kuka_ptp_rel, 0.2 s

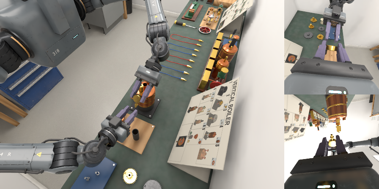R joints 93 63 -112 101 -4 46 68, 521 -153 247, 7 97 -24, -100 6 -5, 28. L joints 104 26 -111 92 -13 31 -95, 525 -95 277, -7 -86 -51, -100 8 0, 36. Torso joints 523. Base. Camera 701 -378 779, -27 50 -82, 89 45 -2

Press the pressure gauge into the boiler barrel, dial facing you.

R: PTP_REL {A1 6.97, A2 -1.22, A3 -4.00, A4 -1.39, A5 -7.65, A6 1.73, A7 -10.90}
L: PTP_REL {A1 1.92, A2 1.70, A3 1.29, A4 3.96, A5 -2.62, A6 -5.66, A7 5.25}
L: GRIP(26.5)
